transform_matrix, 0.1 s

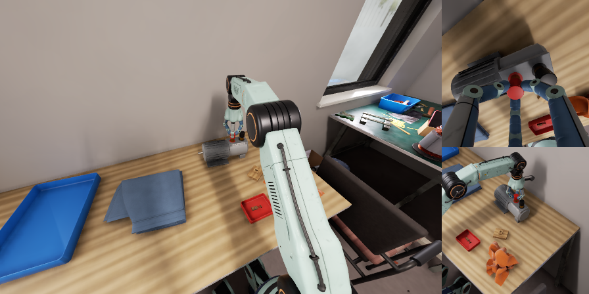R 556 -246 160, -1 1 -100, -95 -32 1, 21, tips 0 -19 146, 16 9 146, -16 9 146. Base. Head -34 40. Camera 54 163 608, 64 -42 -64, -55 -83 0
matrix: 0.318 -0.948 -0.008 0.556 -0.948 -0.318 0.006 -0.246 -0.008 0.006 -1.000 0.160; gripper: 0.021; thumb: 0.000 -0.019 0.146; index: 0.016 0.009 0.146; middle: -0.016 0.009 0.146
base: 0.000 0.000 0.000
head: -0.586 0.699

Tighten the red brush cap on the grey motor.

matrix: -0.147 -0.989 0.001 0.556 -0.989 0.147 0.003 -0.246 -0.003 -0.001 -1.000 0.161; gripper: 0.006; thumb: 0.000 -0.009 0.141; index: 0.003 0.002 0.139; middle: -0.003 0.000 0.139
